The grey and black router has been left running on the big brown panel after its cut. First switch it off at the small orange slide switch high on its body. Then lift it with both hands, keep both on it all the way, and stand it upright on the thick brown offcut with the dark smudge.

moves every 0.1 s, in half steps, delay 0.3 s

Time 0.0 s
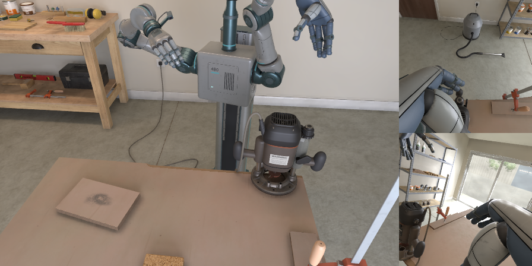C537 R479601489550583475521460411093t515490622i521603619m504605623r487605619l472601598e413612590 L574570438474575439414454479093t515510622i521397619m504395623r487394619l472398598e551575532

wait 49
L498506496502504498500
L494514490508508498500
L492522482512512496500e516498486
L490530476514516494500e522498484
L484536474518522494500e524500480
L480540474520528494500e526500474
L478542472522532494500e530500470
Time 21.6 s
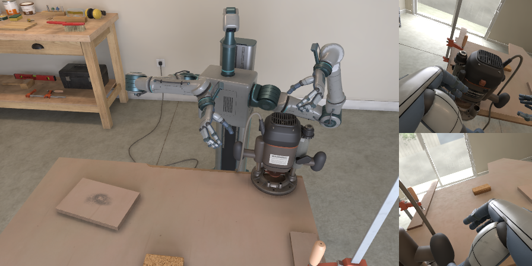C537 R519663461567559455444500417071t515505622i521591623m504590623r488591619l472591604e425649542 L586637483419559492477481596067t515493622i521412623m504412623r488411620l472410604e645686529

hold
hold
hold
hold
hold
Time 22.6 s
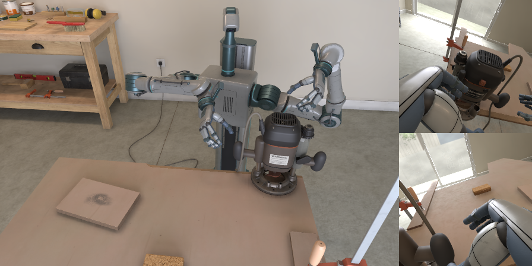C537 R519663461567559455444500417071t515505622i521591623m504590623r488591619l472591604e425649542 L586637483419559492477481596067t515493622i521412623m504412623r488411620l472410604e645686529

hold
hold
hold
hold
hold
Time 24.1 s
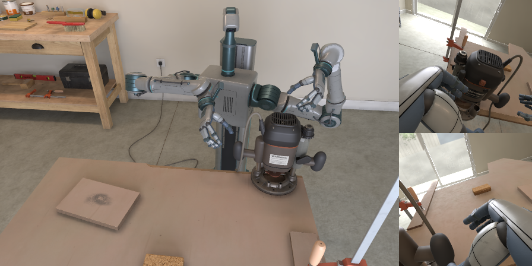C537 R519663461567559455444500417071t515505622i521591623m504590623r488591619l472591604e425649542 L586637483419559492477481596067t515493622i521412623m504412623r488411620l472410604e645686529

R528528480 L488510488e504502514
R528528480 L486512488
R528528478 L486512486
R528528478 L488514486
R528528480t500505500i500493500m500495500r500495500l500496501 L488514486500498500500
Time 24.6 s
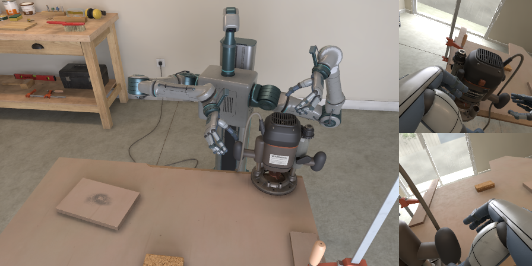C537 R525669456567559455444500417071t515505622i521591623m504590623r488591619l472591604e431650535 L583639481419559492477481596067t515493622i521412623m504412623r488411620l472410604e645686531

R524524482 L486510488
R518520484i500494500m500495500r500495500 L486510488
R516516484t500502500i500493500m500495500r500495500l500501500 L490508488
R514514488t500502500i500492500m500495500r500495500l500502500 L494506490
R508508492t500502500m500495500r500495500l500501500 L494504492
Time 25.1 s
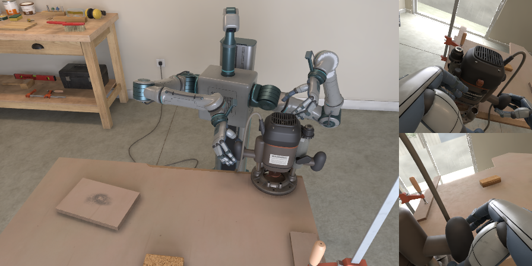C537 R532676450567559455444500417061t515509622i521584623m504586623r488587619l472587605e437653529 L580642477420559491476481595067t515493622i521412623m504412623r488411620l472410604e645687531

Rt500503500i500495500m500495500r500495500l500497501 L494504492
Rt500504500i500495500m500495500r500495500l500496501 L494504492
Rt500504500m500494500r500495500l500496501 L494502492
Rt500504500i500496500m500494500r500495500l500497501 L494502492
Rt500504500i500497500m500494500r500495500l500499500 L496502492
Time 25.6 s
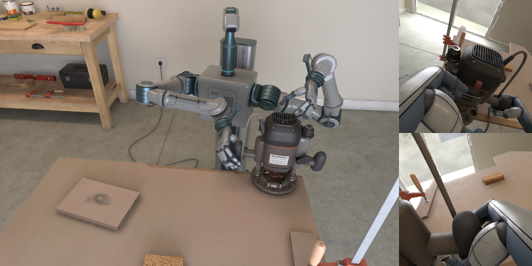C537 R535679448567559455444500417049t515513622i521575623m504578623r488579620l472587605e439653527 L578644474420559491476482595067t515493622i521412623m504412623r488411620l472410604e645687530

Ri500497500m500494500r500495500l500499500 L496502494
Rt500504500i500497500m500494500r500495500l500496501 L496500494
Rt500499500i500497500m500494500r500495500l500497501
Ri500497500m500494500r500495500
Ri500497500m500494500r500495500l500496501
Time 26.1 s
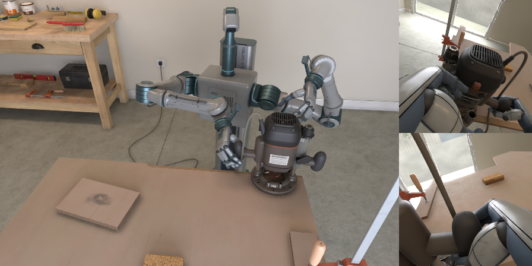C537 R535678448567559455444500417037t515517622i521569623m504569623r488571620l472583606e439653527 L576644472419559491476481595067t515493622i521412623m504412623r488411620l472410604e645686530

Ri500497500m500494500r500495500l500495501
Ri500497500m500494500r500495500l500495501
Ri500496500m500493499r500495500l500494500
Ri500496500m500492499r500495500l500495500
Ri500496500m500492499r500495500l500494500
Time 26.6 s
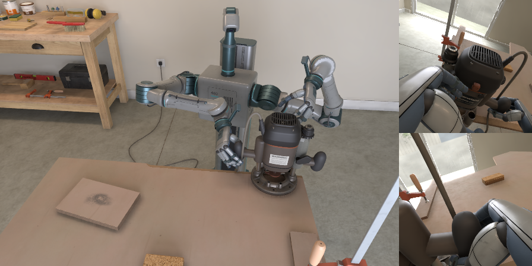C537 R535678448567559455444500417032t515516622i521564623m504561624r488563620l472576607e439653527 L576644472420559491476481595067t515493622i521412623m504412623r488411620l472410604e645686529

Ri500496499m500497499r500495500l500493500 L500500498
Ri500495499m500498498r500495500 L500500494
Rr500495500l501495500 L498500492
Ri500497499r500494500l500496500 L498500492
Rt500505500i499500500m500497499r500496500l500495500 L498500492
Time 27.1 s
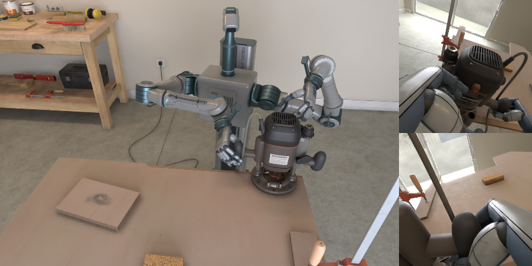C537 R535678448567559455444500417028t515515622i521559622m504558625r488555620l472567608e439653527 L576644472420559491476482595067t515493622i521412623m504412623r488411620l472410604e645686529

Rt501514498i499496499m500494498r500500499l500490499 L498500490
Rt502527494i499489497m501491496r500501500l500491499 L498500490
Rt503537487i499481493m501486494 L498500490
Rt503537487i499480493m501486494l500497500 L498500490
Rt504538484i500478491m501485493r500499500 L496500490
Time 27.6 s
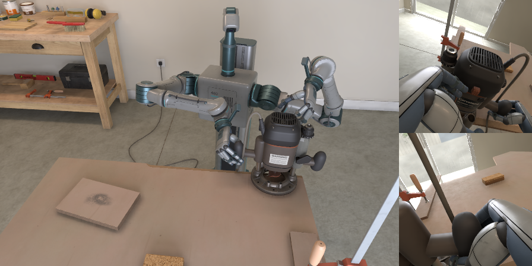C537 R535678448567559455444500417025t515518622i521558622m503558624r488550619l472556607e439653527 L576644469420559491476481595067t515493622i521412623m504412623r488411620l472410604e645685529

Rt504537485m502485493 L496500490
R498500500t504537485l500499500 L498500502i501496500
Rr500499500 Li501493499
Rr501494497 Li501494499
Li501494499
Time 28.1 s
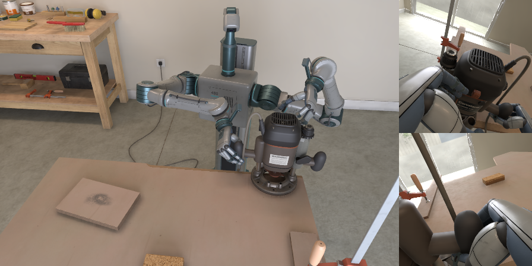C537 R536678448567559455444500417019t515523621i518558622m504557624r488550620l472552607e439653527 L576644467420559491476482595065t515493622i520416623m504412623r488411620l472410604e645684528

Rr501495498
Rm500485493 Li501494499
L496500500i501493499
Ri502478491 L490500500
Rt505537485l500499500 L484500502
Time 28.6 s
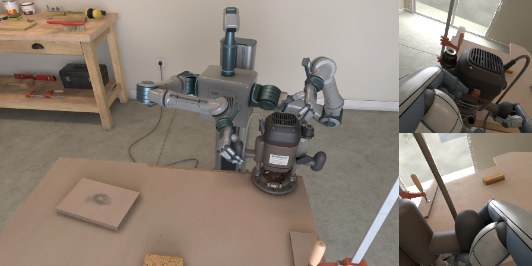C537 R536678448567559455444500417018t515524621i518558621m504556624r488548619l472551606e439653527 L576644468420559491476481595066t515493622i521414623m504412623r488411620l472410604e645684528

L480502502i502494499
L480502500i502494499
R496498498 L480502500
L478502500i503494499
L474502500
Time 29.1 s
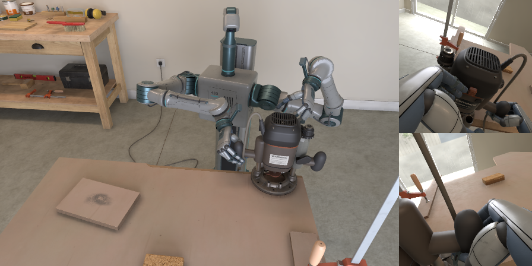C537 R536679448567559455444500417017t516524621i520558622m501555624r488548619l472550606e439653527 L573644469420559491476482595067t515493622i520412623m504412623r488411620l472410604e645683528

L476502500i504495499
L486502500i504494499
L492502502
L498502510
L510502518i504495499
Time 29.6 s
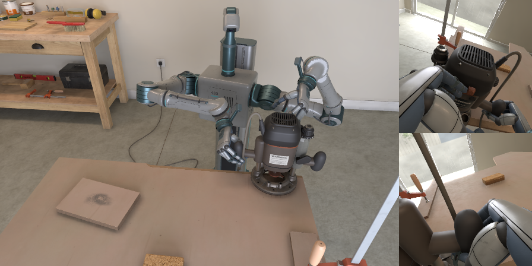C537 R535679448567559455444500417017t516524621i520558622m501555624r488548619l472550606e439653527 L570644469420559490475482595067t515493622i520412623m504412623r488411620l472410604e645682527

L526500526i503498500
L538498525i499503501
L540500521i497505501
L530500514
L514500506
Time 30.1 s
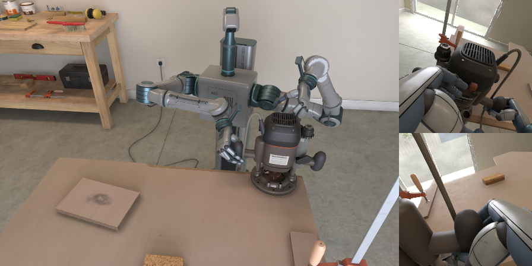C537 R535679448567559455444500417017t516524621i520558622m501555624r488548619l472550606e439653527 L573644474419559491476482595070t515494622i524406622m504412623r488411620l472410604e645686530

Li499501500
Li500501500
hold
hold
hold
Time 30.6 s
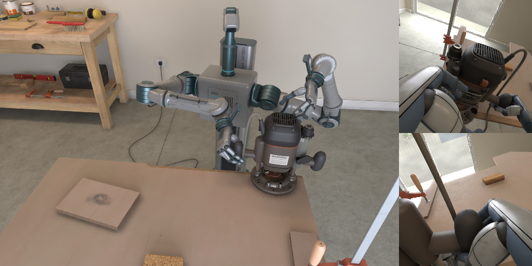C537 R535679448567559455444500417017t516524621i520558622m501555624r488548619l472550606e439653527 L579644476419559491476482595068t515494622i521411623m504412623r488411620l472410604e645688531

hold
hold
hold
hold
hold
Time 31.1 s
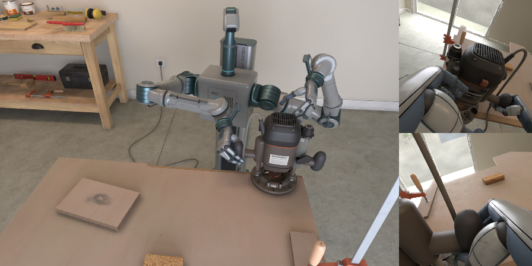C537 R535679448567559455444500417017t516524621i520558622m501555624r488548619l472550606e439653527 L579644476419559491476481595067t515494622i521412623m504412623r488411620l472410604e645688531

hold
hold
hold
hold
hold
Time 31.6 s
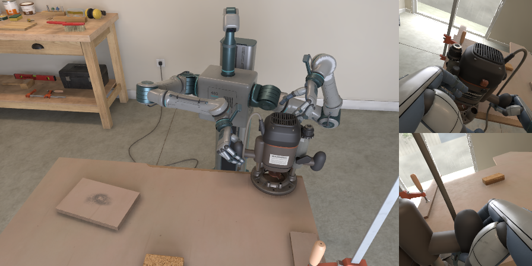C537 R535679448567559455444500417017t516524621i520558622m501555624r488548619l472550606e439653527 L579644476420559491476481595067t515494622i521412623m504412623r488411620l472410604e645688531

hold
hold
hold
hold
hold
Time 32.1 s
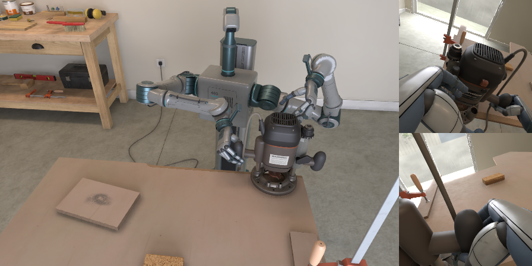C537 R535679448567559455444500417017t516524621i520558622m501555624r488548619l472550606e439653527 L579644476420559491476481595067t515494622i521412623m504412623r488411620l472410604e645688531

hold
hold
hold
hold
hold
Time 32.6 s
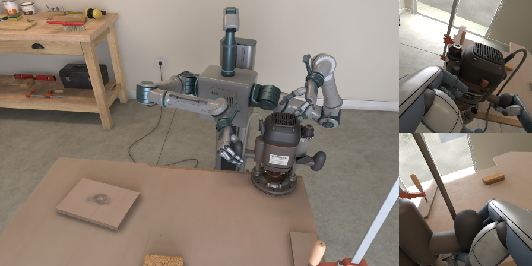C537 R535679448567559455444500417017t516524621i520558622m501555624r488548619l472550606e439653527 L579644476420559491476481595067t515494622i521412623m504412623r488411620l472410604e645688531

hold
hold
hold
hold
hold
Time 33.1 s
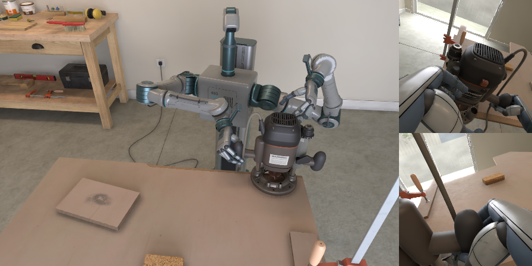C537 R535679448567559455444500417017t516524621i520558622m501555624r488548619l472550606e439653527 L579644476419559491476481595067t515494622i521412623m504412623r488411620l472410604e645688531

hold
hold
L516508496494498500500t500504500i500496500m500496500r500496500l500497499
L536516487490494500500
L558524481484490502500
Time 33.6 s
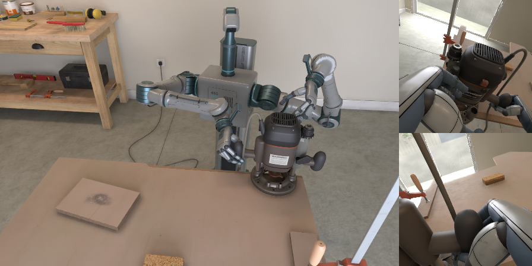C537 R535679448567559455444500417017t516524621i520558622m501555624r488548619l472550606e439653527 L579644476419559491476481595067t515494622i521412623m504412623r488411620l472410604e645688531

L574532475480488500500e483568542
L580538469478486500500e477568550
L579540463478486500500e473564546
L567540457480488500500e475552538
L553540449484490500500e480534526
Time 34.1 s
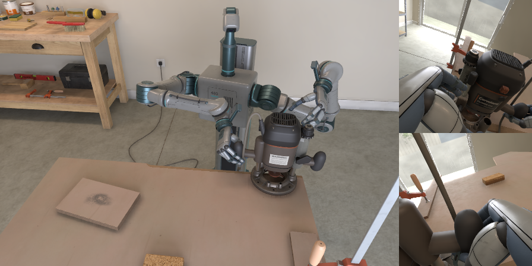C537 R535679448567559455444500417017t516524621i520558622m501555624r488548619l472550606e439653527 L593651471420556477469494595075t515497622i521408622m504408623r488407620l472407603e641703541

L537536443490494500500e492514520
L527534442494496500500e496506508
L521534438496496500500e500500498
L515534436496496500500e504492500
L503532444e504492498
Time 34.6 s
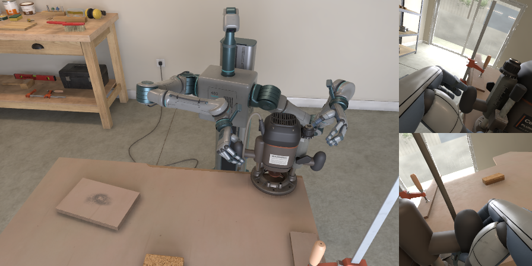C537 R535679448567559455444500417017t516524621i520558622m501555624r488548619l472550606e439653527 L608661457423552463461507592075t515497622i521408622m504408623r488407620l472407603e637711547

L491530452498498500500
L479526464
L470524474
L464522481
L464522483t500494500i500506501m500506500r500505500l500505502
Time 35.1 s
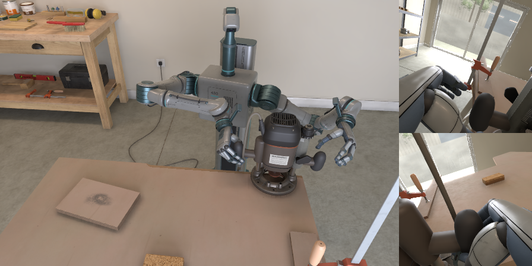C537 R535679448567559455444500417017t516524621i520558622m501555624r488548619l472550606e439653527 L610671442423551460459510591075t515497622i521408622m504408623r488407620l472407603e637710546

L470520482t500488500i500512501m500512500r500511500l501510503
L476516484t500489500i500512501m500512500r500511500l501511503e510486506
L478514486t500492500i500510500m500512500r500511500l500510502e510484506
L482512490t500505500i500508500m500512500r500511500l500507502
L488506494t500508500i500507500m500513500r500512500l500509501
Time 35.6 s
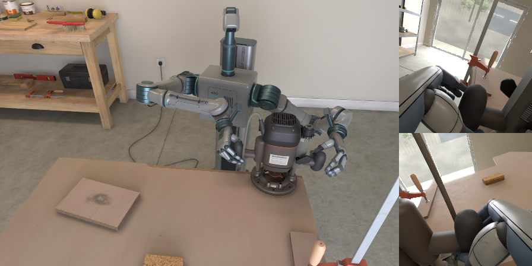C537 R535679448567559455444500417017t516524621i520558622m501555624r488548619l472550606e439653527 L601677437424551460459510591058t515490622i521416623m504416623r488415620l472415605e638709546

Li500509500m500506500r500511500l500511501
Li500509500m500505500
Lt501490499i500506499m500502499r500506500l500507500
Lt500495500i500505500m500505500r500506500
Lt500495500i500507499m500505500r500506500l500505500
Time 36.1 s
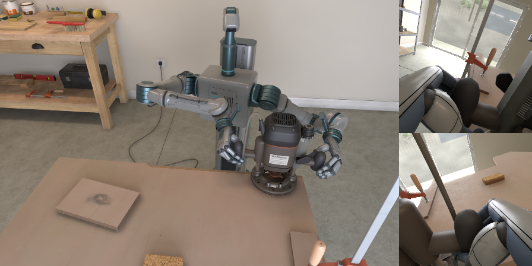C537 R535679448567559455444500417017t516524621i520558622m501555624r488548619l472550606e439653527 L598679435424551460459510591049t515495622i521430623m504432623r488432620l472430608e638708546

Lt500496500i500502500m500505500r500506500l500505500
Lt500495500m500505500r500506500l500505500
Lt500494500m500505500r500506500l500505500
Lt500500499m500505500r500506499l500505500
Lt500501500m500505500l500505499
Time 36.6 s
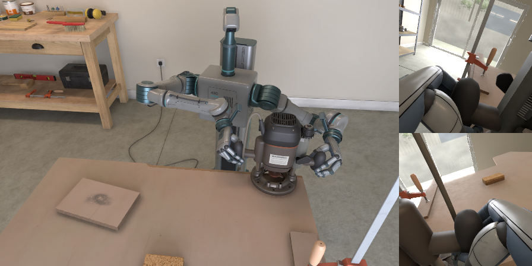C537 R535679448567559455444500417017t516524621i520558622m501555624r488548619l472550606e439653527 L598679435424551460459510591034t515487622i521436623m504439623r488441620l472438608e638708546

Lm500505500r500502500l500504499
Lt501485497i499508498m500502498r500498500l500499500
Lt503471493i499515496m500505496l500498500
Lt503472492i499514496m500506496
Lt504474493m501507497
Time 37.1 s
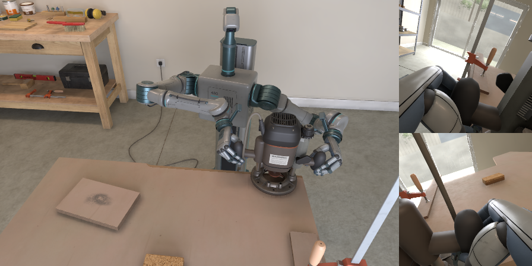C537 R535679448567559455444500417017t516524621i520558622m501555624r488548619l472550606e439653527 L598679435424551460459510591030t514486622i521436623m504446623r487448619l472446607e638708546

Lt504471491i500513496m501508496
Lt505468489i500515495m501509495
Lt505466488i499516495
hold
R496496500 L502494498
R494480500504500498500 L498478500502498498500i500518494
R490460500508500498500 L494460500506498498500
R482436498506500498500 L488438500504500498500t506464486m500507496
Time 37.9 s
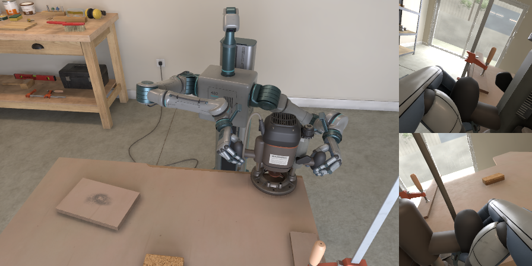C537 R535679448567559455444500417017t516524621i520558622m501555624r488548619l472550606e439653527 L598679435423551461460509591023t514481621i519440622m504447621r487446619l473443607e639708546

R476416504502500498500i500478491 L484418506500500498500
R458402511 L472406510
R442416507498500500500i500477491 L456420503498502500500
R418440499498504500500e458502533 L432446491
R402464495500504498500t506538484i500476490m505485492e451518537 L414466485498504498500
